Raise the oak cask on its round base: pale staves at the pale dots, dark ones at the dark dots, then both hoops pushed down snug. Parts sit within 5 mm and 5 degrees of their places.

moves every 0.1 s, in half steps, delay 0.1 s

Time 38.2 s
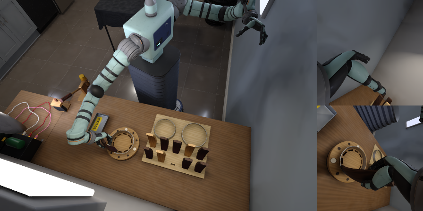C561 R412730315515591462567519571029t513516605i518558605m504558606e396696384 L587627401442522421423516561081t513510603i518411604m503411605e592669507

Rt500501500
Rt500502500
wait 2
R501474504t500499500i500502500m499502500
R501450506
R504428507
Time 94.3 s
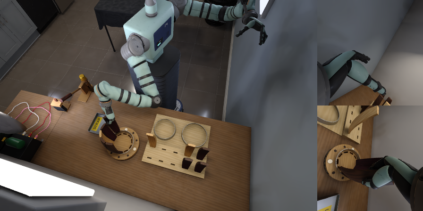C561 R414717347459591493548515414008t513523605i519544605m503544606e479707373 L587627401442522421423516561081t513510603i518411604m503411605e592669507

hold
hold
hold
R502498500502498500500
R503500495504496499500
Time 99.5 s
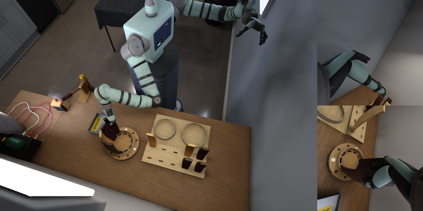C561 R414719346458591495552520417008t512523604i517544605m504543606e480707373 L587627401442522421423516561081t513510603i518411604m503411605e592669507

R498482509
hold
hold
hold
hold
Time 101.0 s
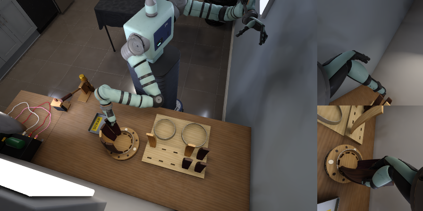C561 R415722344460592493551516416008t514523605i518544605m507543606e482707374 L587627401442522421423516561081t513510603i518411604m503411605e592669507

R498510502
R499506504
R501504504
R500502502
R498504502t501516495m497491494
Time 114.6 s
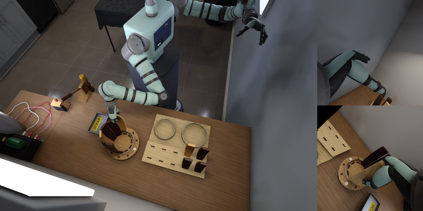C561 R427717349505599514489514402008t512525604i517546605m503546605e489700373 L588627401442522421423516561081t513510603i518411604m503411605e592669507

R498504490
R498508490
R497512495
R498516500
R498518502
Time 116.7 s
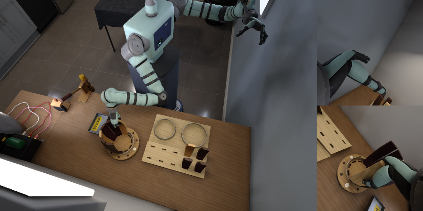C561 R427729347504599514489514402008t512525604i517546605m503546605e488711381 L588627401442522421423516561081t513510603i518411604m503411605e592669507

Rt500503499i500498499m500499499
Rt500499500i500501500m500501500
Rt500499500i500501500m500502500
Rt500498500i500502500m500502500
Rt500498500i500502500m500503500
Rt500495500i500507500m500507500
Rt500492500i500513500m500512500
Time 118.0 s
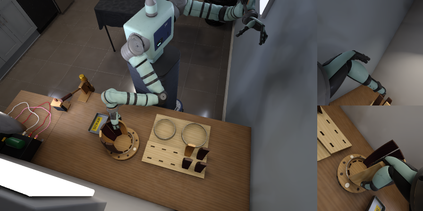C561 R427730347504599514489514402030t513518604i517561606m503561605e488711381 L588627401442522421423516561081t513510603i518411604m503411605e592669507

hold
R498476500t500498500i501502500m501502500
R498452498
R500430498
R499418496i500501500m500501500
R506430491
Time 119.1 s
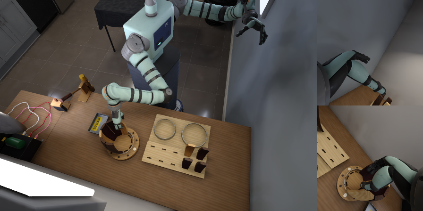C561 R443705335504599514486515402034t513516604i518563606m504563605e498694376 L588627401442522421423516561081t513510603i518411604m503411605e592669507

R602498441500504500500e533522548
R602504441500504500500e519526541
R600506442498506500500e513520532
R600504442498506498500e513508522
R604500441500504498500e512494510
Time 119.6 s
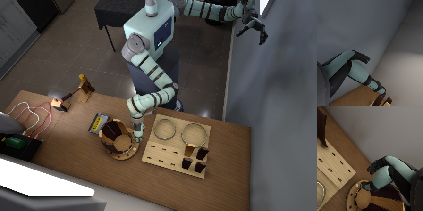C561 R471706318504599515481515403034t513516604i518563606m504563605e504698386 L588627401442522421423516561081t513510603i518411604m503411605e592669507

R604496441500504500500
R604494443498506500500
R605492447498506498500
R606492449500504498500
R606496451500504498500
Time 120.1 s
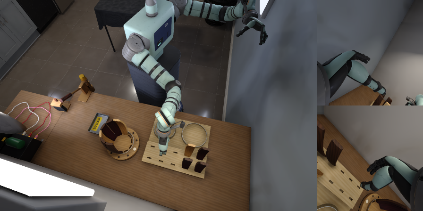C561 R501705302503599516477516404034t513516604i518563606m504563605e507690383 L588627401442522421423516561081t513510603i518411604m503411605e592669507

R603506453498504498500
R594518459
R571520470500502498500
R547516482
R523508491
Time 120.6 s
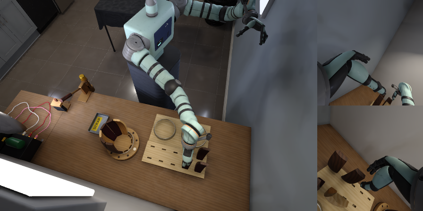C561 R524709292503599516474516405034t513516604i518563606m504563605e505680376 L588627401442522421423516561081t513510603i518411604m503411605e592669507

hold
hold
hold
R499514506
R500532508500500498500t500502500i500497500m500497500
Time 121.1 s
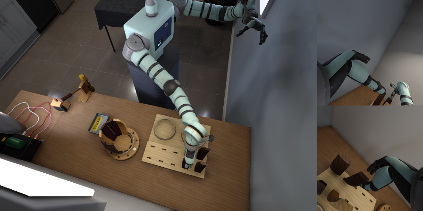C561 R525711292504599515474516405034t513516604i518563606m504563605e505681376 L588627401442522421423516561081t513510603i518411604m503411605e592669507

R499548506t500504500m500499500
R498562502503500497500t500502500m500498500
R498564500t500501500i500498500
R496554501504500499500t500505499i500495499m500497499
R496538501504500499500t500504500i500494500m500495500
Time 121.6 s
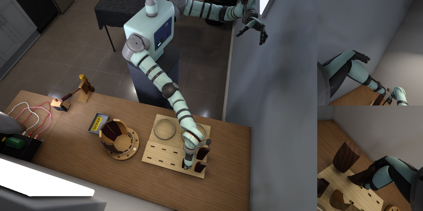C561 R525727292505598518474519405028t513519604i518559605m504560605e502688376 L588627401442522421423516561081t513510603i518411604m503411605e592669507

R498522502
R499510504t500503500i500496500m500496500
Rt500503500i500494500m500495500
Rt500503500i500494500m500495500
Rt500503500i500495500m500495500
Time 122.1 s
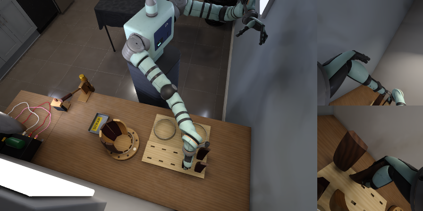C561 R525731292505598519474520405015t513524604i518550606m504553605e500689375 L588627401442522421423516561081t513510603i518411604m503411605e592669507

Rt500499500i500494500m500495500
Ri500494500m500495500
Ri500499499m500495500
Rm500495500
Rm500495500
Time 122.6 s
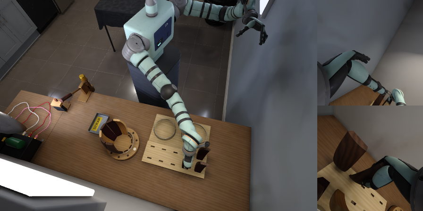C561 R525731292506598519474519405012t513522604i518546605m504546605e501689375 L588627401442522421423516561081t513510603i518411604m503411605e592669507

Rt500504500i500497500m500500499
Rt500509498i499493499m500499499
Rt501515496i499490497m500498498
Rt501514496i499491496m500496498
Rt501515496i499490496m500494498
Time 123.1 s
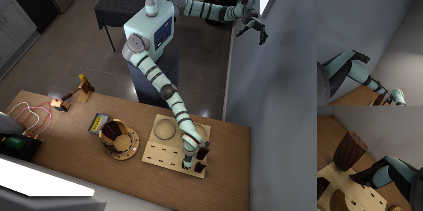C561 R525731292506598519474519405009t513524604i517545605m504546605e501689375 L588627401442522421423516561081t513510603i518411604m503411605e592669507

hold
R498494502
R498486502
R497476505
R497464505
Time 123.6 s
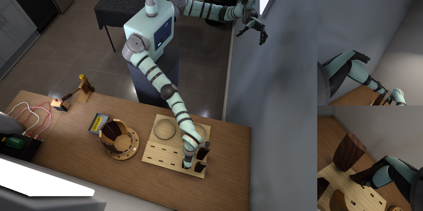C561 R525729292506598519475519405008t512524604i517545605m503545606e501688375 L588627401442522421423516561081t513510603i518411604m503411605e592669507

R499454504502500500500
R498454502
R498462502
R499476504
hold
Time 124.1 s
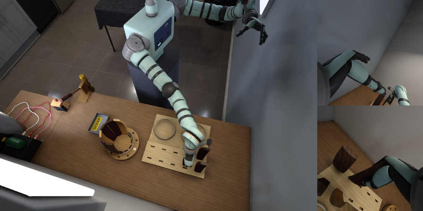C561 R525720292506598519475520405008t512524604i517545606m503545606e503683375 L588627401442522421423516561081t513510603i518411604m503411605e592669507

hold
R485482507
R468466513
R442458525498506500500
R418456538498512500500
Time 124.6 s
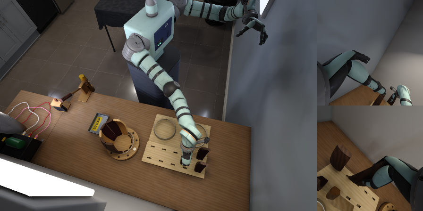C561 R518714294506598519473520406008t512524604i517545606m503545606e505686378 L588627401442522421423516561081t513510603i518411604m503411605e592669507

R402466548498516500500e508534529
R394480551498518502500
R392494552500520502500
R392504550500522502500
R395502543499520504500
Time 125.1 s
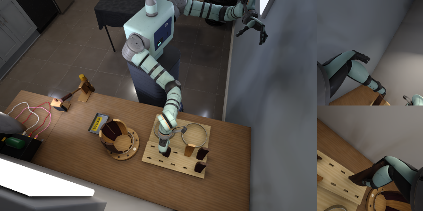C561 R490710307510598515457518412008t512524604i517545606m503545606e506696386 L588627401442522421423516561081t513510603i518411604m503411605e592669507

R397496536499520504500
R406496541500518502500
R416500549500518502500
R419506562498518502500e486532513
R416512575498520502500
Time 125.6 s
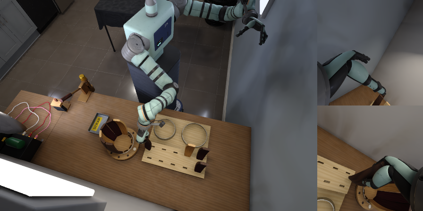C561 R465712320511599512442516420008t512524604i517545606m503545606e503702388 L588627401442522421423516561081t513510603i518411604m503411605e592669507

R413514580500520502500
R415514580500516502500
R421514572500510502500
R433512561500506502500e478526505
R450508545e480522502
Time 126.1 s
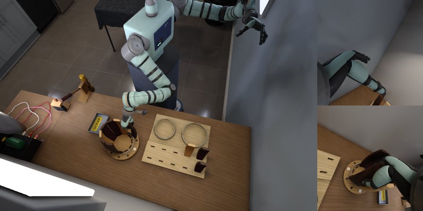C561 R444716339511599509432514428008t512524604i517545606m503545606e499710392 L588627401442522421423516561081t513510603i518411604m503411605e592669507

R465504530t500514496m501495497
R483500516
hold
hold
hold
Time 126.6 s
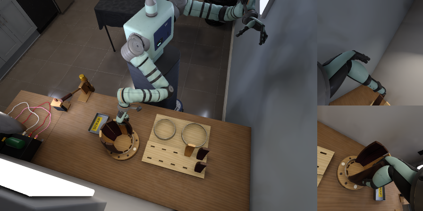C561 R439717343511599510432514428008t512524604i517545605m504546605e497712391 L588627401442522421423516561081t513510603i518411604m503411605e592669507

R494498499
R491500496500502500500
R489504494
R489506494500502500500
R491512498
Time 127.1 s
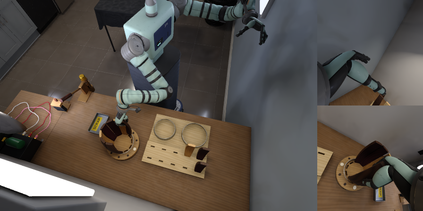C561 R437719342511599510431515429008t512524604i517545605m504546605e495712390 L588627401442522421423516561081t513510603i518411604m503411605e592669507

R496518501
R498516502
R498512502
R498508502
R498506502
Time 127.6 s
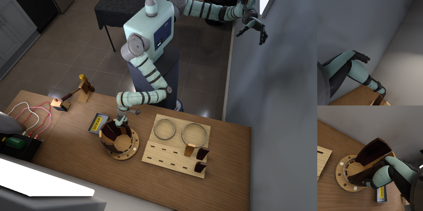C561 R437723341511599510431515429008t512524604i517545605m504546605e494715393 L588627401442522421423516561081t513510603i518411604m503411605e592669507

R498504502
R498504502
R500504502
R500502502
hold
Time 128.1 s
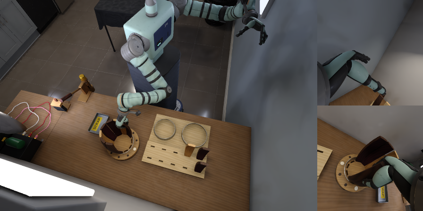C561 R437725341511599510431514429008t512524604i517545605m504546605e494716394 L588627401442522421423516561081t513510603i518411604m503411605e592669507

hold
Rt502513496i500490496
hold
R498498502
R498504502
R498510502
R498512500
R498512500
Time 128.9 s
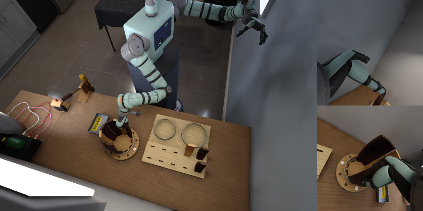C561 R437728341511599510431515429008t512524604i517545605m504545605e494717396 L588627401442522421423516561081t513510603i518411604m503411605e592669507

R498508502
R498504502t501510497i500492497m500496498
Rt500504499i500497499m500499499
R498496502t500499500i500501500m500501500
Rt500499500i499502500m500502500
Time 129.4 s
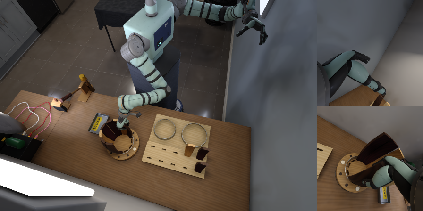C561 R437730341511599510431515429011t512523604i518546606m504546605e493718397 L588627401442522421423516561081t513510603i518411604m503411605e592669507

Rt500498500i499502500m500502500
Rt500498500i500502500m500503500
Rt500495500i500507500m500507500
Rt500492500i500514500m500513500
Rt500495500i500512500
Rt500499500
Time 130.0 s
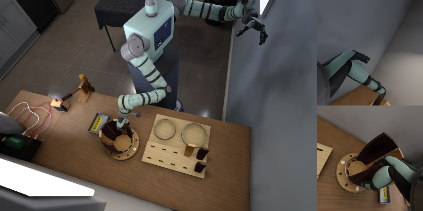C561 R437730341511599510431514429029t512516604i517558606m504558605e493718397 L588627401442522421423516561081t513510603i518411604m503411605e592669507

Rt500502500
Rm499501500
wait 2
R498476502t500498500i500502500m500502500
R496452501
R495432497
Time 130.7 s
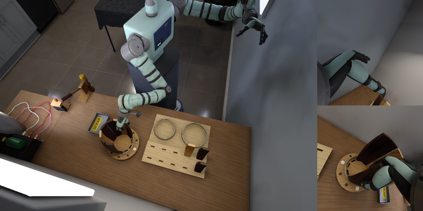C561 R436726341511599510431514429032t512517604i517561606m503562605e494715393 L588627401442522421423516561081t513510603i518411604m503411605e592669507

R495420495e503458446
R502434491
R514456481
R538472457500498498500
R558482436497496497500
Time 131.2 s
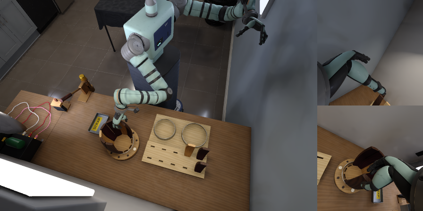C561 R439711337511599510431515429034t512516604i517562606m503563605e496705384 L587627401442522421423516561081t513510603i518411604m503411605e592669507

R574488425495492495500
R584492425492488491500e517482503
R594496433490484490500e518488508
R601500446490484490500e524488515
R606504459492486490500e525492523
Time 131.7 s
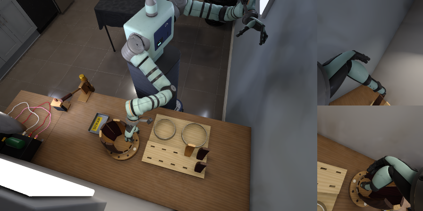C561 R462709317516599506440515422034t512516604i517562606m503563605e502700385 L588627401442522421423516561081t513510603i518411604m503411605e592669507

R612504468491484488500e524492526
R612504468491484488500e521492520
R611504466493484487500e517490513
R612502462493484487500e511488504
R610498458493486487500
